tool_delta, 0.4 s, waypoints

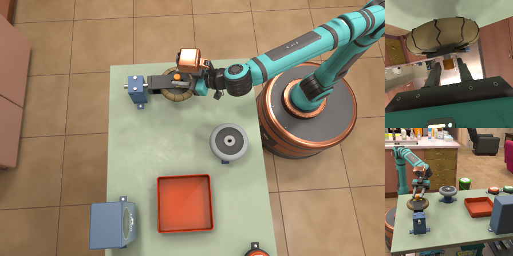R -49 868 445, -88 40 24, -26 0 -96, 39. Camera 1996, 0 96 28, 100 0 0

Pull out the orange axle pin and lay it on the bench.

R503500502499501499500
